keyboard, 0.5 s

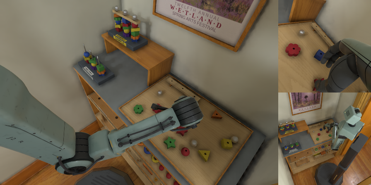R 173 585 348, 0 100 0, 47 0 88, 48, tips 20 22 148, 31 90 150, 8 90 149, -13 48 80. Base. Camera 678, 0 76 64, 100 0 0

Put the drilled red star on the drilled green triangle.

> d24 f19 s22 e1
